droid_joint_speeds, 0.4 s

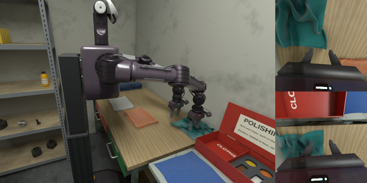R joints 86 12 -117 48 -66 15 29, 616 -157 901, 0 0 -100, -98 -20 0, 54. L joints 85 -1 -114 48 -68 12 63, 578 22 901, -1 0 -100, -98 -17 1, 54. Torso joints 818. Base. Camera 9 -819 1441, 28 90 -34, 96 -29 3

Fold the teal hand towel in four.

[-0.24, -0.44, -0.28, -0.87, 0.09, 0.40, -0.34, 0.52, -0.19, -0.28, -0.15, -0.59, 0.07, 0.17, -0.14, 0.51, 0.000, 0.000, 0.000, 0.000]
